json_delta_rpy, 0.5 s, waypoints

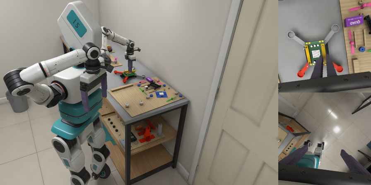R 318 -194 403, 0 0 -100, 0 -100 0, 128. L -8 725 80, 1 0 -100, 84 -55 0, 12. Base. Camera 881 -875 1020, -37 75 -54, 89 46 3

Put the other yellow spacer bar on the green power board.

{"left": {"position": {"x": 0.0, "y": -0.1, "z": -26.2}, "grip": 0.00}, "base": {"forward": 0.1, "left": -0.1, "turn_left": 0.0}}
